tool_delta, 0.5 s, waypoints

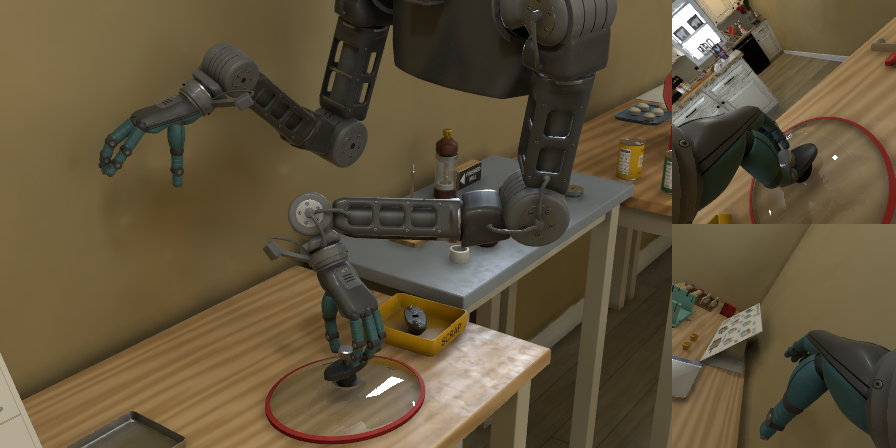R -309 477 1431, -30 94 -16, -81 -34 -48, 96, tips 15 -12 123, 21 106 124, 4 106 125, -13 107 122. L 13 735 1314, -1 100 0, -67 -1 75, 33, tips 16 -23 125, 21 -70 126, 4 -71 125, -13 -71 122. Base. Camera 1622, 0 37 93, 100 0 0

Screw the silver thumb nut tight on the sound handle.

R500500500 L501501499500500501490t499495500i500506500m500505500r500506500 B500500500
